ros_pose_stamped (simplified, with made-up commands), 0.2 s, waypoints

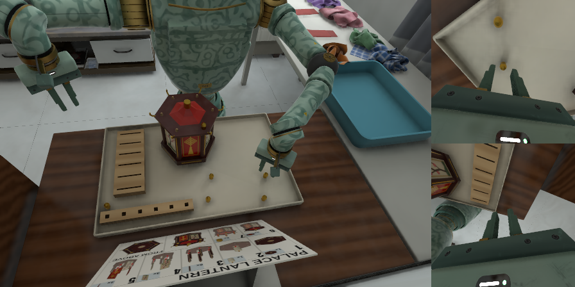R 449 -419 267, 0 1 -100, 49 -87 0, 20. L 614 135 47, 0 2 -100, -65 -76 -1, 34. Base. Camera 954 -164 721, -57 17 -80, 20 98 7
right_pose: {position: {x: 0.4493, y: -0.4185, z: 0.2665}, orientation: {x: -0.967, y: -0.254, z: -0.002, w: 0.003}}
right_gripper: {position: 0.0203}
left_pose: {position: {x: 0.6139, y: 0.1347, z: 0.0471}, orientation: {x: -0.938, y: 0.347, z: 0.002, w: 0.008}}
left_gripper: {position: 0.0339}
base: {forward: 0.0000, left: 0.0000, turn_left: 0.000}

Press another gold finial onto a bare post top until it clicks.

right_pose: {position: {x: 0.4489, y: -0.4183, z: 0.2669}, orientation: {x: -0.967, y: -0.254, z: -0.001, w: 0.003}}
left_pose: {position: {x: 0.6153, y: 0.1335, z: 0.0320}, orientation: {x: -0.939, y: 0.345, z: 0.003, w: 0.006}}
base: {forward: 0.0000, left: 0.0001, turn_left: 0.000}
